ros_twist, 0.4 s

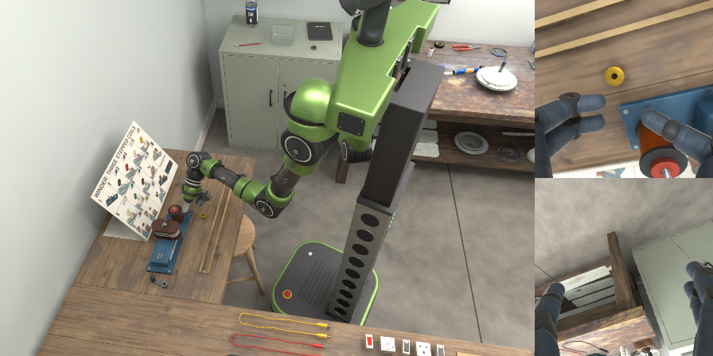R 216 -531 848, 17 -37 -91, 98 12 13, 126, tips 0 -75 146, 12 74 147, -12 74 147. L 544 236 847, 3 0 -100, -2 100 0, 34, tips 0 26 129, 12 -25 131, -12 -25 131. Base. Camera -203 943 2175, 33 -57 -76, -87 -49 -1

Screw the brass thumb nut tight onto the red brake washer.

right_twist: {linear: {x: 0.001, y: 0.000, z: 0.000}, angular: {x: 0.00, y: 0.00, z: 0.00}}
right_gripper: {position: 0.126}
right_thumb: {thumb_x: 0.000, thumb_y: 0.000, thumb_z: 0.000}
right_index: {index_x: 0.000, index_y: 0.000, index_z: 0.000}
right_middle: {middle_x: 0.000, middle_y: 0.000, middle_z: 0.000}
left_twist: {linear: {x: -0.019, y: -0.015, z: -0.031}, angular: {x: -0.02, y: 0.01, z: 0.00}}
left_gripper: {position: 0.033}
left_thumb: {thumb_x: 0.000, thumb_y: 0.000, thumb_z: 0.000}
left_index: {index_x: 0.000, index_y: 0.000, index_z: 0.000}
left_middle: {middle_x: 0.000, middle_y: 0.000, middle_z: 0.000}
cmd_vel: {linear: {x: 0.000, y: 0.000}, angular: {z: 0.000}}
